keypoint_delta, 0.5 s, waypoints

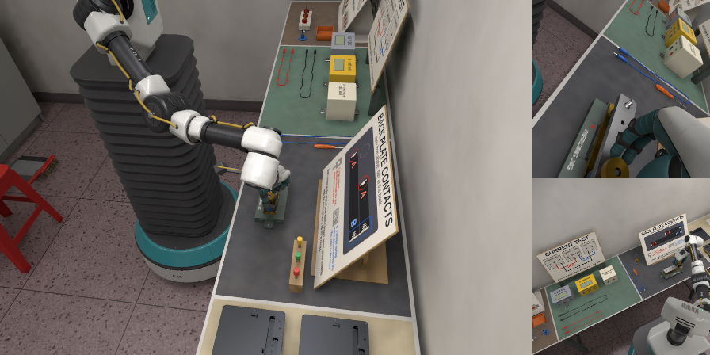R -33 785 709, 0 100 0, 25 0 97, 32, tips 15 23 124, 24 70 125, 6 70 126, -10 40 66, -22 39 60. Base. Camera 877, -4 71 70, 100 5 0

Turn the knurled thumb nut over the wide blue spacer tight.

R500501500494500511506500486t500504501i500495500m500494500r500500499l500500500 B500500500
